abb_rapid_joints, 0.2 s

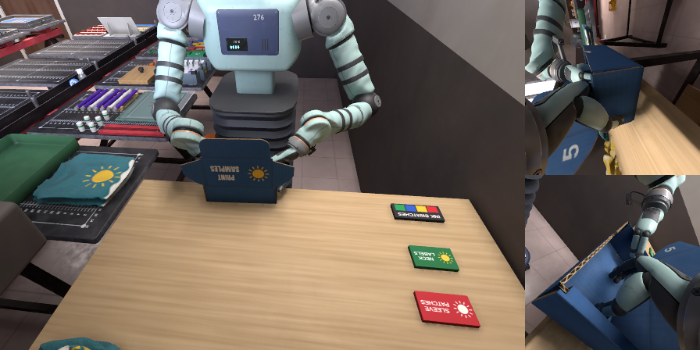R joints 32 13 -28 90 81 -94 -28, 438 -9 15, 14 3 -99, -6 100 2, 52, tips 13 6 104, 18 71 106, 3 71 105. L joints 12 34 -29 115 54 -52 -51, 446 116 36, 72 -1 -69, -2 100 -3, 11, tips 14 -30 103, 17 -55 105, 3 -53 104. Torso joints 310. Base. Camera 1010 164 562, -76 -11 -64, -12 99 -3
T_ROB_R: MoveAbsJ [32.1,12.7,-28.0,90.1,80.6,-93.9,-27.7], vmax, fine, tool0;
T_ROB_R: g_MoveTo 51.9;
T_ROB_R: Set_thumb [12.6,6.3,103.8];
T_ROB_R: Set_index [17.8,71.0,105.6];
T_ROB_R: Set_middle [3.1,70.7,105.2];
T_ROB_L: MoveAbsJ [12.1,33.6,-29.1,114.9,53.6,-52.3,-50.9], vmax, fine, tool0;
T_ROB_L: g_MoveTo 11.5;
T_ROB_L: Set_thumb [13.6,-29.6,103.5];
T_ROB_L: Set_index [16.9,-54.6,104.7];
T_ROB_L: Set_middle [3.5,-52.7,104.3];
Set_torso [310.2];
Set_base [0.0,0.0,0.0];

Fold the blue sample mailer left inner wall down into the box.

T_ROB_R: MoveAbsJ [32.0,12.4,-28.6,89.1,79.4,-93.6,-28.2], vmax, fine, tool0;
T_ROB_R: g_MoveTo 54.0;
T_ROB_R: Set_thumb [12.6,6.4,104.7];
T_ROB_R: Set_index [19.7,74.8,105.7];
T_ROB_R: Set_middle [3.2,70.1,105.2];
T_ROB_L: MoveAbsJ [12.2,33.6,-29.1,114.9,53.6,-52.5,-50.7], vmax, fine, tool0;
T_ROB_L: g_MoveTo 0.4;
T_ROB_L: Set_thumb [15.6,-50.9,94.6];
T_ROB_L: Set_index [16.9,-40.6,99.7];
T_ROB_L: Set_middle [3.8,-45.4,101.6];
Set_base [0.1,0.1,0.0];
